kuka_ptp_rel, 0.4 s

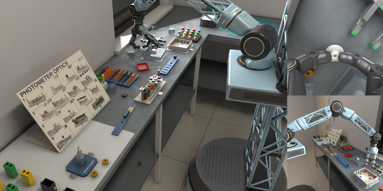R joints 22 61 -19 70 16 54 117, 745 -461 13, -7 -3 -100, -93 -35 7, 13, tips 0 -19 158, 30 120 160, 0 17 160, -30 120 161. Torso joints 493. Base. Camera 255 1297 888, 22 -79 -58, -97 -25 -1

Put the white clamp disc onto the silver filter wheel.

PTP_REL {A1 0.18, A2 -3.25, A3 0.43, A4 0.40, A5 -1.66, A6 2.55, A7 0.74}
GRIP(0.0)
SET_thumb({thumb_x 0.0, thumb_y 1.8, thumb_z -1.0})
SET_index({index_x 0.0, index_y -9.7, index_z 6.5})
SET_middle({middle_x 0.0, middle_y -3.6, middle_z -2.0})
SET_ring({ring_x 0.0, ring_y -10.0, ring_z 6.2})
SET_torso({t1 1.2})
